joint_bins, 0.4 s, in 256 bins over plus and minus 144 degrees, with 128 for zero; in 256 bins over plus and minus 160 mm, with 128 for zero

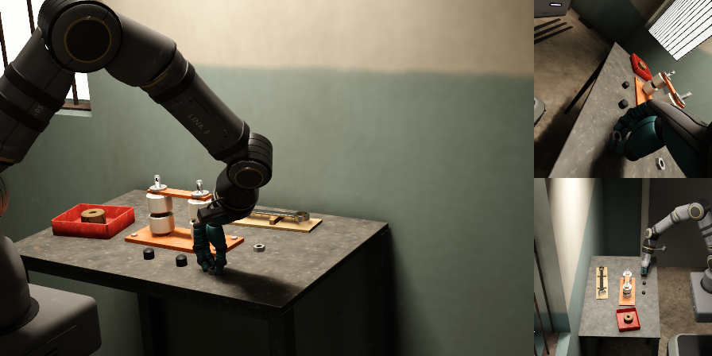R joints 55 34 22 109 31 52 -123, 407 -128 812, 0 -1 -100, 41 91 -1, 13, tips 13 27 104, 20 52 105, 5 52 105. Torso joints 492. Base. Camera -609 -860 1319, 82 50 -28, 51 -86 -6

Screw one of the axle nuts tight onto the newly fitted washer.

128 128 128 128 127 129 128 0 128 128 127 128 127 128 128 128 128 128 128 128 128
